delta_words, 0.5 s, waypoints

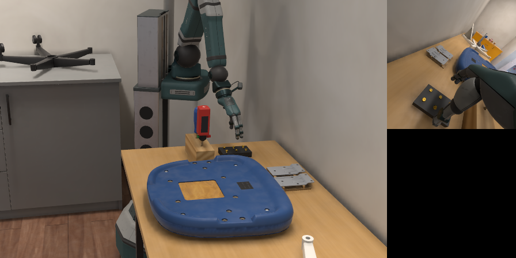R 183 684 1879, 15 99 2, 23 -1 -97, 94, tips 15 -8 124, 21 101 125, 4 101 125. Base. Camera 787, 1 34 94, 100 -3 0

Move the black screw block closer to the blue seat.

R down 80 near 1 tipaway 0 open 1t500500500m500500500 B500500500
